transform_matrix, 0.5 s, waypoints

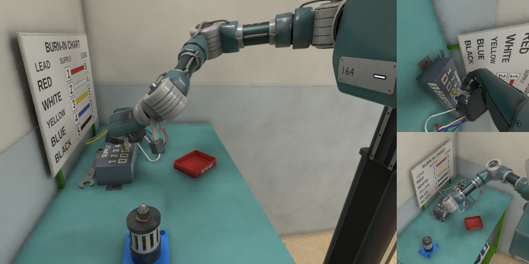R 609 -189 916, 2 -66 -75, 100 -1 4, 4, tips 18 33 107, 21 58 109, 7 45 62, -10 43 55, -22 43 50. Base. Camera 520 414 1194, -18 -90 -39, -98 18 4
matrix: 0.036 0.999 0.024 0.609 0.747 -0.011 -0.665 -0.189 -0.664 0.042 -0.747 0.916; gripper: 0.004; thumb: 0.018 0.033 0.107; index: 0.021 0.058 0.109; middle: 0.007 0.045 0.062; ring: -0.010 0.043 0.055; little: -0.022 0.043 0.050
base: 0.000 0.000 0.000

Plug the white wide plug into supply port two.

matrix: 0.045 0.999 0.031 0.609 0.738 -0.012 -0.674 -0.189 -0.673 0.053 -0.738 0.908; gripper: 0.000; thumb: 0.018 0.041 0.103; index: 0.020 0.050 0.104
